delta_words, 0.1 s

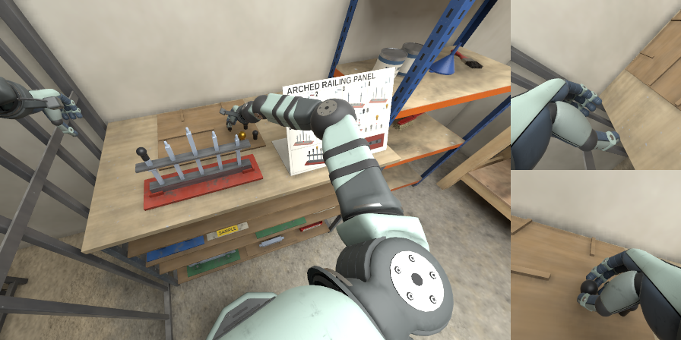R -108 518 657, -52 85 10, 3 -10 99, 19, tips 13 22 104, 18 54 105, 3 54 105, -10 48 102. L -437 303 383, 0 99 16, 31 15 -94, 46, tips 13 -10 104, 18 -68 105, 3 -68 105, -11 -69 102. Base. Head -30 52. Camera 575, 0 79 62, 100 0 0

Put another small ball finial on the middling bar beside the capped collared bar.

R left 8 up 24 near 12 ccw 2 close 15t501512497i499492498m500496499r500500500 L right 0t500500500i500500500m500500500r500499500 B500500500
